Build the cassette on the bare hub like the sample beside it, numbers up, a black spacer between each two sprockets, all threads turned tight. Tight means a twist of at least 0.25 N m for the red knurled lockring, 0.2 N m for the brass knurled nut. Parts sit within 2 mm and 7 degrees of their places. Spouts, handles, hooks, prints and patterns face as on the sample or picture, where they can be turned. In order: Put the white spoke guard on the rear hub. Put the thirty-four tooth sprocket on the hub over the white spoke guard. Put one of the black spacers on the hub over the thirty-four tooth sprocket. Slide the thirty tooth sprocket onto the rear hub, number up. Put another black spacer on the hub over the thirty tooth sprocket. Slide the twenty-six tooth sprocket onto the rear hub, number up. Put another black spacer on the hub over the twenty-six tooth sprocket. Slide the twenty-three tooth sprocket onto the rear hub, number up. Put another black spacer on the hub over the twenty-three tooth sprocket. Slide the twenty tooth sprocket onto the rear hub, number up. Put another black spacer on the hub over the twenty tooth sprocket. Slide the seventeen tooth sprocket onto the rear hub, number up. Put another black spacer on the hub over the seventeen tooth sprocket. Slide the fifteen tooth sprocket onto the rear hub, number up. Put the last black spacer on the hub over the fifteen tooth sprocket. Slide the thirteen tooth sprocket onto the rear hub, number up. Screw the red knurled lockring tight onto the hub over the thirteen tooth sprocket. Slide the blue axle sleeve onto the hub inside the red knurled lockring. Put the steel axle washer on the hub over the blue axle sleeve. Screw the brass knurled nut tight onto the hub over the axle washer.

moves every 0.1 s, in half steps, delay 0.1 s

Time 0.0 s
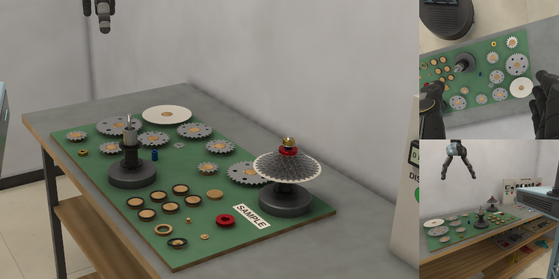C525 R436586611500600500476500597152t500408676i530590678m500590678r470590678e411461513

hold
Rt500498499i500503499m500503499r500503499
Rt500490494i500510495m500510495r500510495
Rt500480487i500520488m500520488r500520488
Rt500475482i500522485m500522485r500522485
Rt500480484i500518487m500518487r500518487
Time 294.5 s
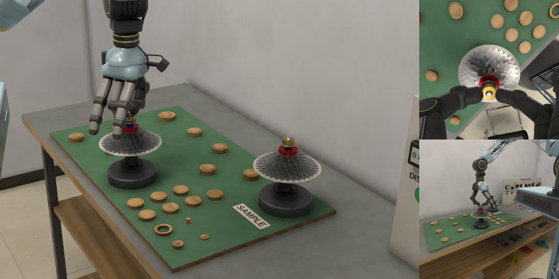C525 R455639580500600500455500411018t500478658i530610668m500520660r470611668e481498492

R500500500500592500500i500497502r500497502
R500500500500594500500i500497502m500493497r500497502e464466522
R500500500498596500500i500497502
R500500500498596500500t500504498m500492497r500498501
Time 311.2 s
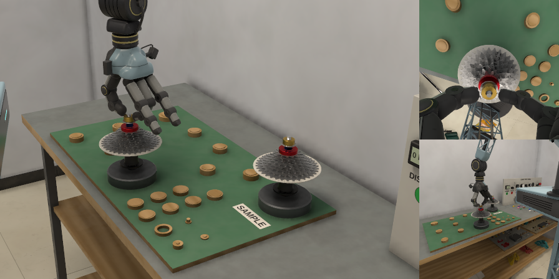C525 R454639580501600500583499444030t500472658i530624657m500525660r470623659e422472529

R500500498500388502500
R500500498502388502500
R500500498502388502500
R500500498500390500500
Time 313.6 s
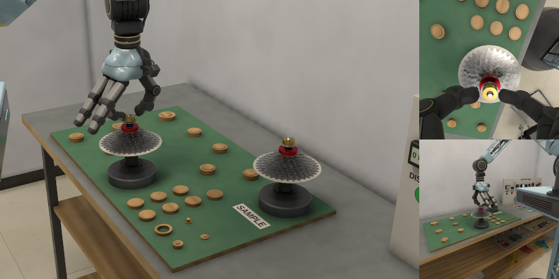C525 R455639580500600500433500425030t500472658i530625657m500525660r470623659e479497494

R500500500500410500500
R500500500502412500500e531540483
R498500500502416500500
R498502500502438500500
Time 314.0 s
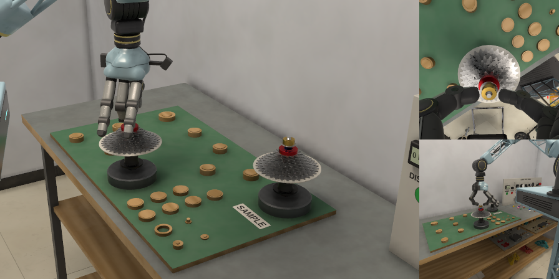C525 R456639580500600500493500400030t500472658i530625657m500525660r470623659e486505490

R500500500500470498500
hold
hold
hold
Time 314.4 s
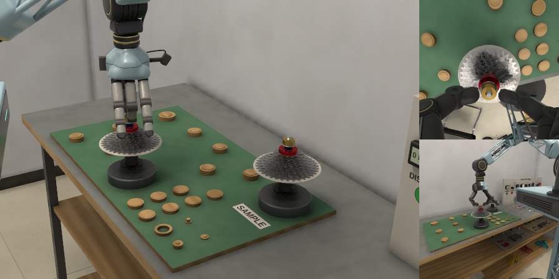C525 R455640580500600500522500402030t500472658i530625657m500525660r470623659e488507489

R500500500t500504500m500497500
Rt500505500m500495500
hold
Rt500503500m500495500
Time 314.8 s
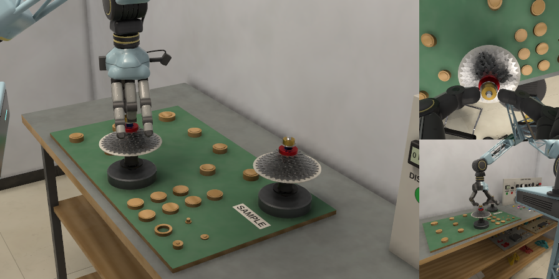C525 R455640580500600500521500402025t500475658i530625657m500523660r470623659e488507489

Rt500503500m500495500
Rt500503500m500495500
Rt500504500m500501500
Rt500502498i500499501m500495497r500501499
Rt500506496i500494505m500486493r500498502
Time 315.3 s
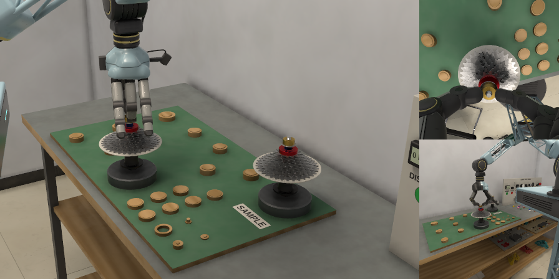C525 R455639580500600500521500402018t500479658i530624657m500520660r470623659e488507489

Rt500505497i500493506m500488494r500496503
Rt500506497i500492506m500487494r500495504
Rt500507496i500492506m500486493r500496503
Ri500492506r500499501
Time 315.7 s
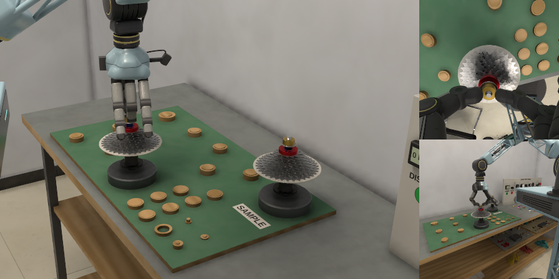C525 R455640580500600500521500402018t500478658i530617663m500519660r470615665e488507489

Rt500508496i500492505m500485493
Ri500493504m500484492r500501499
R500500500500516500500t500509495i500494503m500483491
R500502500500546502500i500496502r500499501e491488504
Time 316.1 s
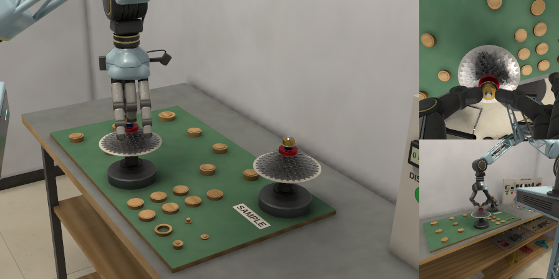C525 R455640580500600500520500402018t500478658i530607670m500519660r470614666e488507489

R500502500500572502500t500510494i500497502m500482490r500496502
R500502500500586500500e475470515
R500502500498590500500t500511494i500497502m500480489r500496503
R500502502498592500500i500497502r500493504
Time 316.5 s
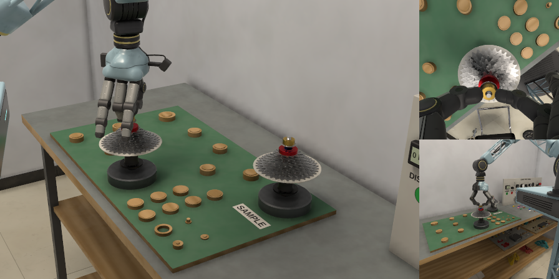C525 R455640580500600501468501405018t500478658i530604672m500519660r470610668e485503490

R500502502498592500500i500496502m500479489r500494504
R500502502498592500500t500512494m500478488r500497502
R500502502500594500500t500512493i500497502m500477487r500497502e464466524
R500502502500596500500
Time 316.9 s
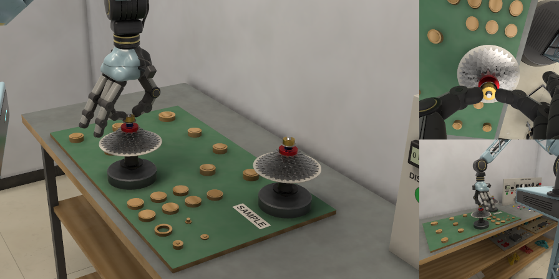C525 R455640579499600500416500445018t500479658i530600674m500520660r470605672e477495495

R500502502498596500500t500513493i500497502m500476486r500498501
R502502502498596500500
R502502502498598500500r500499500
R502502502498600500500e457472529
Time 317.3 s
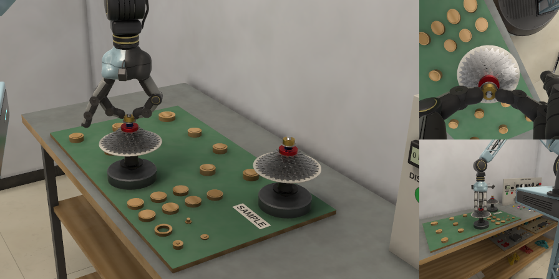C525 R455640579500600501401500512018t500479658i530597676m500520660r470602673e468487500

R502502502498600500500i500499500r500497501
R502502502498600500500r500496502
R502502502498602500500
R502502502498604498500i500499500r500496502e455478529
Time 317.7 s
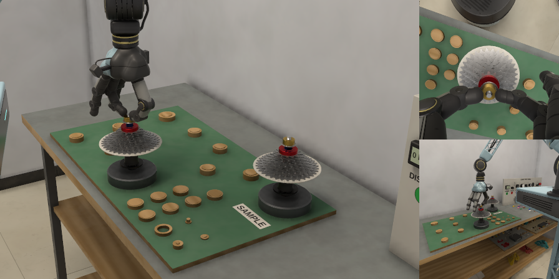C525 R454639580499600500441499581018t500479658i530596676m500520660r470598675e456480508

R504502499500604498500
R504502499500604500500
R504502499498606500500
R504502499498608500500
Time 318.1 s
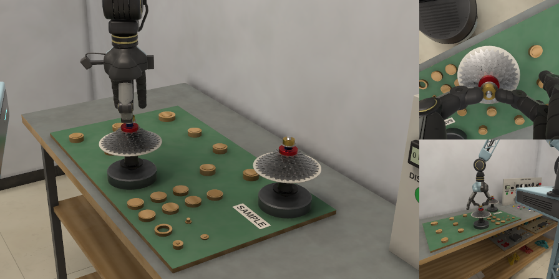C525 R454639580500600501503499600018t500479658i530595676m500520660r470596676e449477512

R504504497498610500500
R504504497500610500500
R504504497498610498500
R504504497498610498500
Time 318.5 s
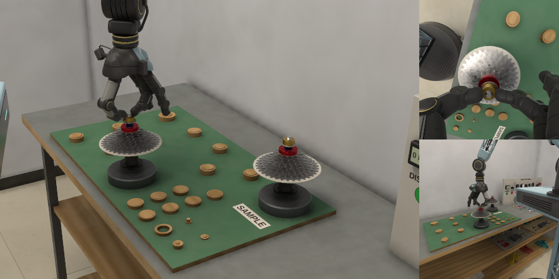C525 R454639580500600501573500568018t500478658i530595676m500519660r470596676e440474518

R504504497498610500500e462494526
R501504496500610500500
R501504496500610500500
R501504496498610498500
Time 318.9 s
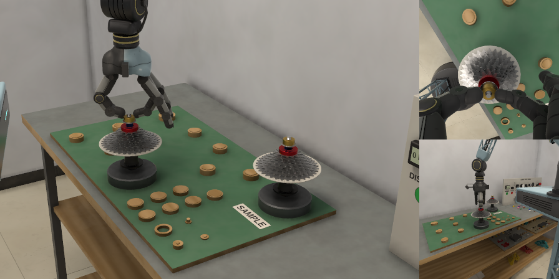C525 R454639581500600501600500496018t500478658i530595676m500519660r470596676e431472524

R501504496498612500500
R499504496498612500500e462500526
R500504498500604500500
R500504498498590498500
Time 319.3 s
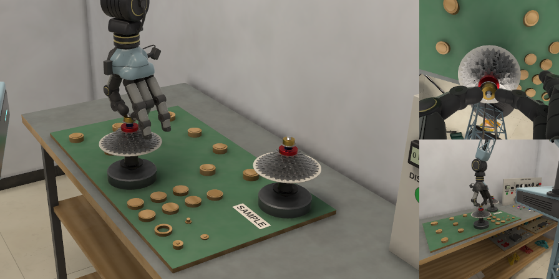C525 R455639580499600501566501425018t500478658i530595676m500519660r470596676e422472529

R500504498498564498500
R498504500500532500500
R498504500500510500500
hold
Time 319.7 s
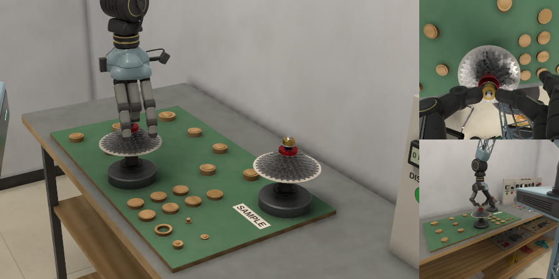C525 R455639580500600501535501406018t500478658i530595676m500519660r470596676e417472532

R498504500
R498504500500508500500
R498504500500522500500
R498504500498524500500
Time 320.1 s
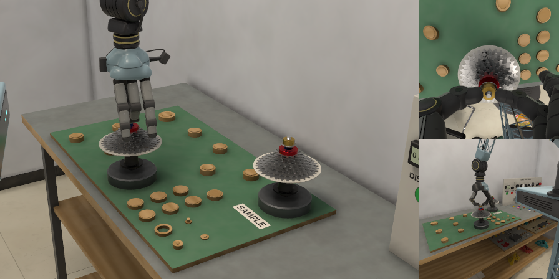C525 R455639580500600501532501405018t500478658i530595676m500519660r470596676e417472532

R498504500498514500500
R498504500500506500500
hold
hold
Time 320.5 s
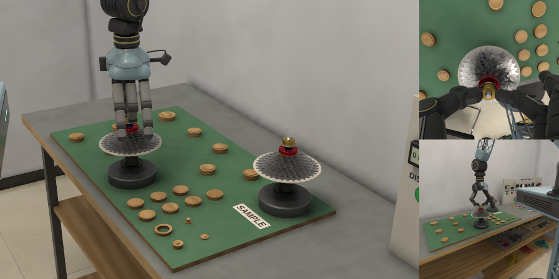C525 R455639580500600501523501403018t500478658i530595676m500519660r470596676e416472533

R496504501500514500500
R496504501500526500500
R496504501498522500500
hold
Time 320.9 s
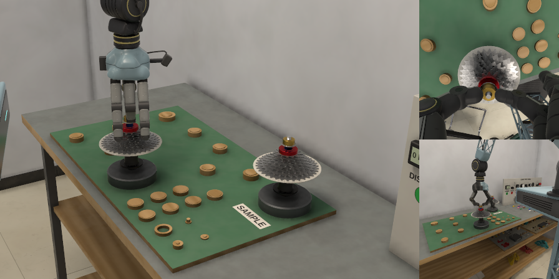C525 R455639580500600501513501401018t500478658i530595676m500519660r470596676e415472534

hold
Rt500510494m500482490r500499500
Rt500504498m500493497
Rt500499500m500500501r500501500
Rm500501500r500501500
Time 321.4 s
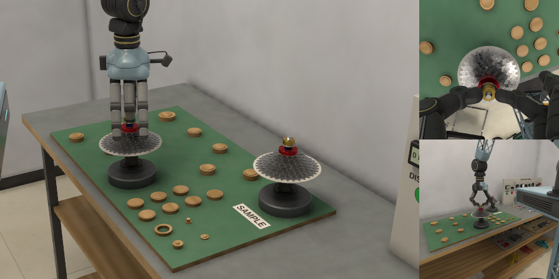C525 R455640580500600500511500401018t500478658i530595676m500519660r470595676e414473534

Rt500498500
Rt500498500m500502500
Rt500496500m500503500
Rt500495500i500510495m500506500r500509495
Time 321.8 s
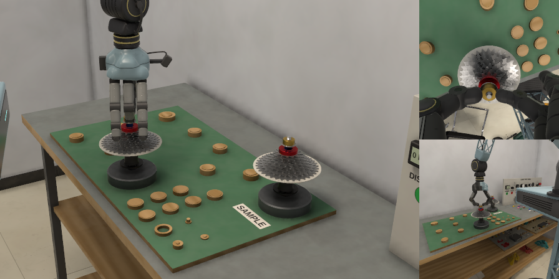C525 R455640580500600500511500401021t500477658i530595676m500521660r470596676e414473535

Rt500496500i500519489r500516490
Rt500498500i500520488m500503500r500517490
Ri500518488m500500501r500518488
Ri500512491m500499500r500513490
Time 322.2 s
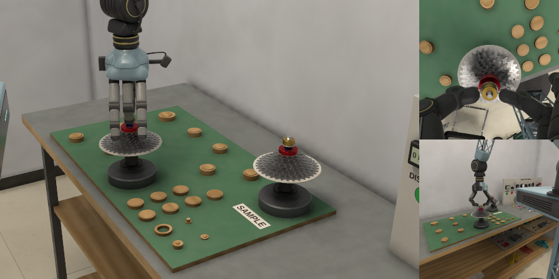C525 R454640580500600500511500401030t500473658i530611667m500526660r470610668e414473535

Ri500508494r500508493
Rr500504496
Ri500502498r500503497
Rr500503497
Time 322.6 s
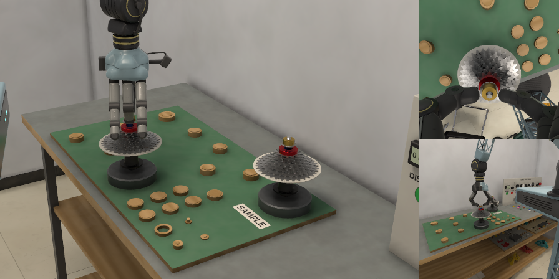C525 R454640580500600500511500401030t500472658i530624657m500525660r470619662e414473535

R500498498i500501499
Rt500502500m500498500r500507494
Rt500505500m500495500
R500498500m500495500
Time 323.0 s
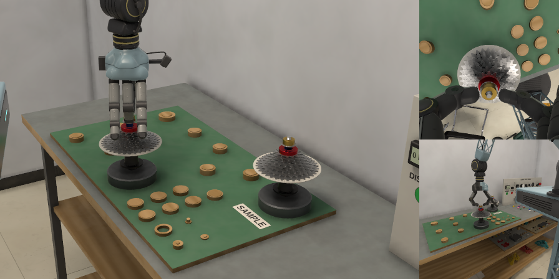C525 R454640580500600500511500401029t500473658i530622659m500525660r470618662e414473535

Rt500504500i500502498m500495500
Rt500503500m500495500
Rt500503500m500499500
Rt500503500m500501500
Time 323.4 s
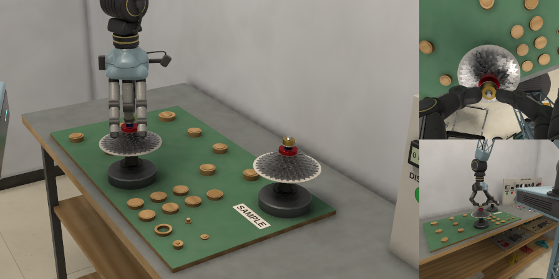C525 R454639580500600500511500401019t500478658i530622659m500520661r470625657e414473534

Rt500501499i500502498m500495498r500499500
Rt500501498i500500499m500492497r500497502
Rt500502498i500499501m500491496r500496503
Ri500499501m500492497r500495505
Ri500499500r500495504
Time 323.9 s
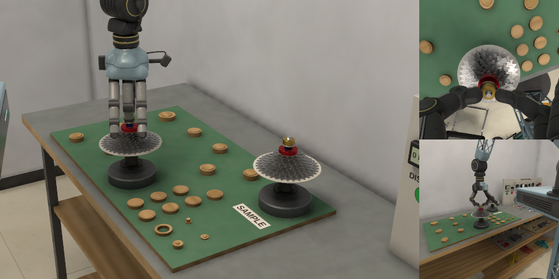C525 R454639580500600500511500401018t500478658i530619662m500519660r470622659e414473534

Rt500504498m500492497r500493505
R500502502502502500500i500499501r500498502
R500502502502516500500t500505497i500494504m500491496
R500502502500528500500m500490495r500505496
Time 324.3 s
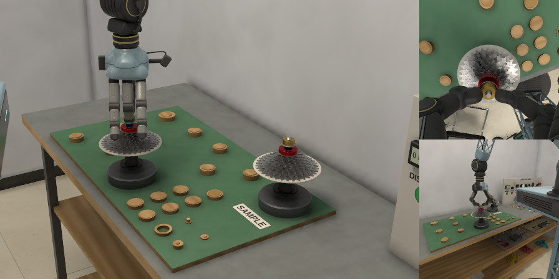C525 R454639580500600501509501400018t500478658i530619662m500519660r470613667e414472534

R500502502500522500500t500506497i500496503m500489495
Ri500497502r500501499
Rt500506497i500496502m500488495
hold
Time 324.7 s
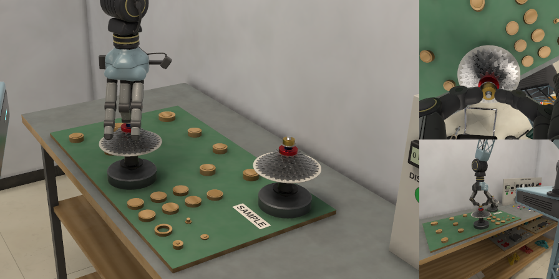C525 R455640580500600501497501400017t500478658i530612667m500519660r470613666e413473535

R500502502500502500500t500507496i500497502m500486494r500502498
R500502502500516500500
R498502502500528500500t500508496i500497502m500485493r500502498
R498502502500522500500
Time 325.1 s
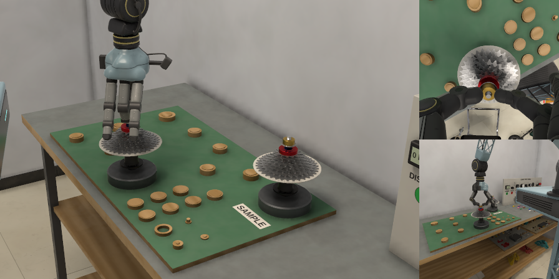C525 R455640580500600501490501401017t500478657i530608670m500518660r470610669e412473535

Rt500509495i500497502m500484492r500504497
hold
Rt500510495i500497502m500483492r500504497
R498502502500504500500i500496502m500482491r500503498
R498502502500516500500
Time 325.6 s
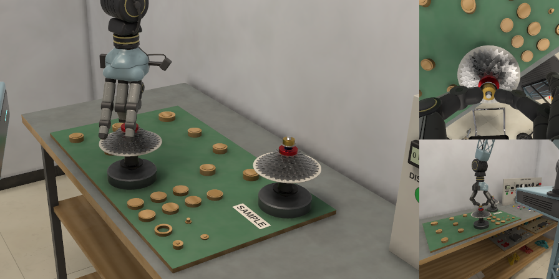C525 R455640580500600501483501401016t500479658i530604672m500519660r470609670e411473536

R498502502500528500500t500511494i500497502m500480490r500502498
R498502502500524500500
Rt500512493i500497502m500479488r500500499
hold
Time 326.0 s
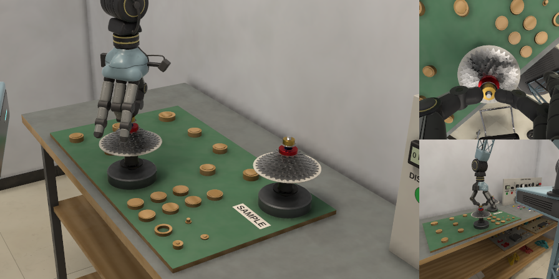C525 R454639580500600501471500404017t500479658i530601674m500519660r470607671e410473537

Rt500513492m500477487r500503498
R498502502500506500500
R498502502500518500500
R498502502500530500500
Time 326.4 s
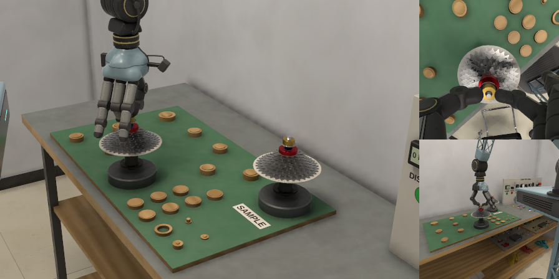C525 R454639580500600500469500405017t500479658i530599675m500519660r470604673e409473537

R500502502500524498500
hold
hold
Rt500510494i500499500m500482491r500503498
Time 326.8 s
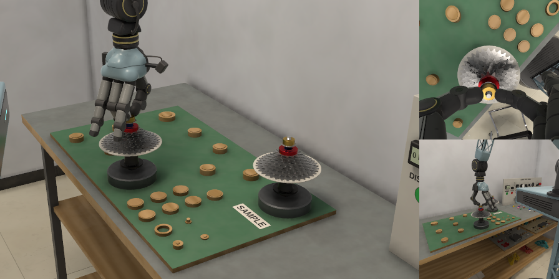C525 R454639580500600500458500409017t500479658i530599675m500519660r470604673e407473538

Rt500503498m500493497r500501499
Rt500499500i500501500m500500501r500501500
R498502502i500501500m500501500
Rt500498500m500501500r500502499
R500502500500502500500m500501500
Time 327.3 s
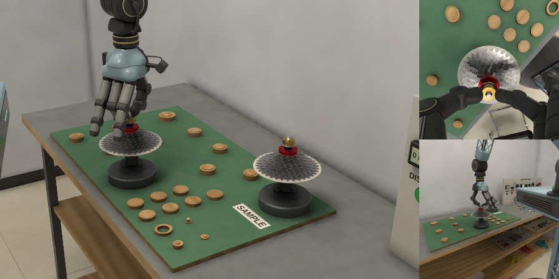C525 R454640580500600500457500410018t500478657i530599675m500520660r470604673e407474538

Rt500496500i500501499m500503500r500501500
Rt500495500i500510494m500506500r500507495
R500500500i500515491r500509494
Ri500516490m500503500r500515489
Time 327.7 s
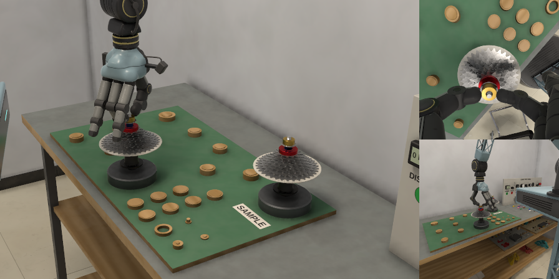C525 R454640580500600500457500410025t500475657i530601674m500523660r470606672e407474539

Ri500514490
Ri500510492m500499500r500506495
Ri500507493r500505495
Ri500505496r500506495
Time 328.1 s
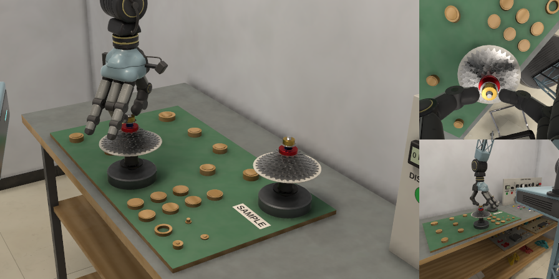C525 R454640580500600500457500410030t500472657i530620661m500526660r470619662e407474539

hold
R500498500t500499500m500502500
R500486500t500495500m500506500e502492487
R500470498t500492501m500509500
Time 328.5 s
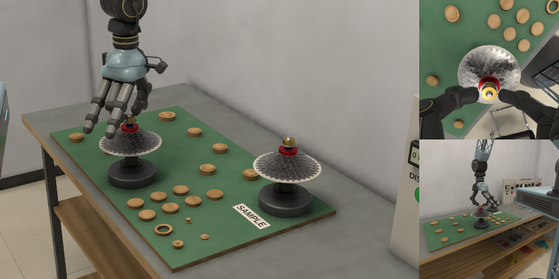C525 R454640580500600500457500410030t500472657i530625657m500525660r470625657e407474539

R491440487t500489505m500511504
R481416477t500488510m500511510
R472402463t500488514m500510513
R468406453t500491512m500508512
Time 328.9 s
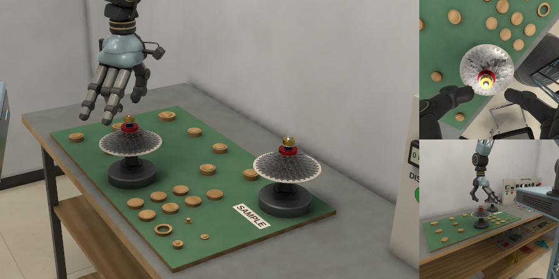C525 R453628578500600501457501410053t500461662i530625657m500538665r470625657e403467529

R472430461
R481456477t500496504
R494480491t500499501
Rt500501499
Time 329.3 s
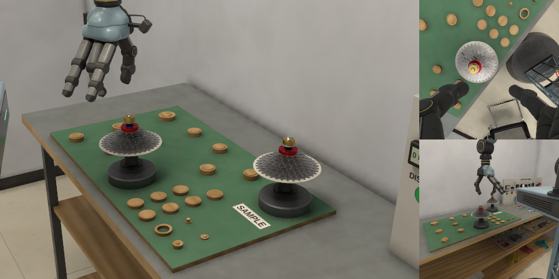C525 R447613570501600501457501410071t500451675i530625657m500546677r470625657e396458512

hold
Rt500502499
hold
R500500500
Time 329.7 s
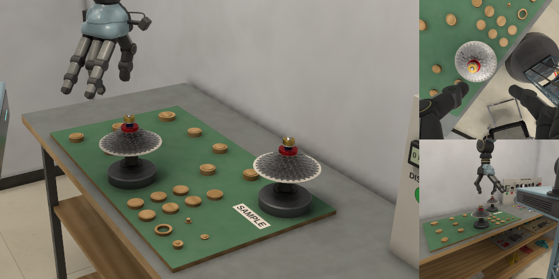C525 R447612570500600500457500410070t500452674i530625657m500546677r470625657e395458511

hold
hold
hold
hold
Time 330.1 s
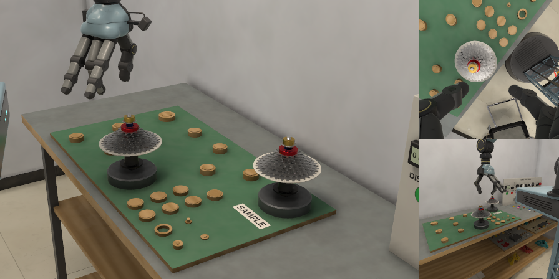C525 R447612570500600500457500410070t500452674i530625657m500546677r470625657e395458512

hold
hold
hold
hold
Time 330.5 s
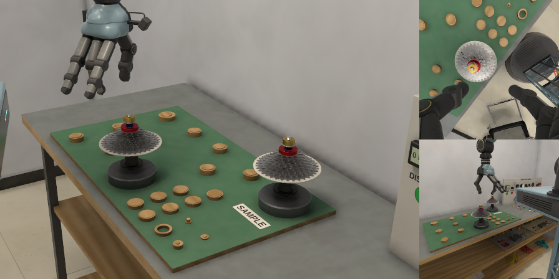C525 R447612570500600500457500410070t500452674i530625657m500546677r470625657e395458512

done
